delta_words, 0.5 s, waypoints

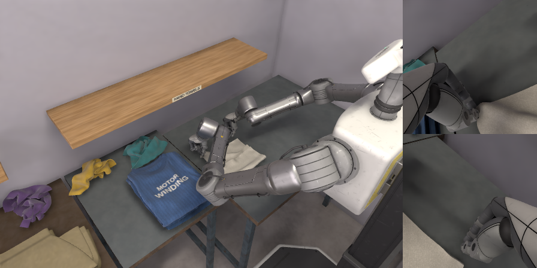R 159 1107 1216, 12 98 -13, -66 18 73, 0, tips 17 44 134, 18 58 136, 7 47 74, -11 45 66. L 0 1115 1082, 14 98 -16, 63 -21 -75, 0, tips 17 -42 133, 18 -57 134, 7 -48 68, -11 -46 60. Base. Camera 1139, 0 67 74, 100 0 0

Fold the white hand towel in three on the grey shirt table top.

R right 13 up 6 near 25 tipaway 4 tipleft 4 open 2t499494500i499505500m500500507r500499505 L right 0t501489496i501510496m500500500r500501500
